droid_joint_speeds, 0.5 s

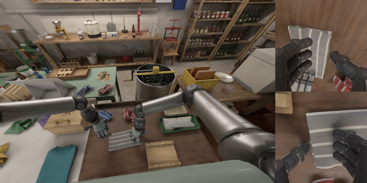R joints 72 17 -113 102 -64 -22 76, 374 -38 22, 0 3 -100, -13 99 3, 41, tips 0 -30 145, 23 29 146, 0 29 146, -23 29 147. L joints 83 48 -114 111 -57 -1 -23, 401 187 91, -14 -22 -96, 98 12 -17, 32, tips 0 26 145, 23 -24 147, 0 -24 146, -23 -24 147. Torso joints 848. Base. Camera 135 -7 775, 68 -8 -73, -11 -99 0

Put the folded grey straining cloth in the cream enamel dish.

[-0.03, -0.01, -0.01, -0.04, 0.03, -0.01, -0.03, 0.67, 0.000, 0.000, 0.000, 0.000, 0.000, 0.000, 0.000, 0.000, 0.000, 0.000, 0.000, 0.000, 0.00, 0.00, 0.00, 0.00, 0.00, 0.00, 0.00, 0.74, 0.000, 0.000, 0.000, 0.000, 0.000, 0.000, 0.000, 0.000, 0.000, 0.000, 0.000, 0.000, 0.000, 0.000, 0.000, 0.000]
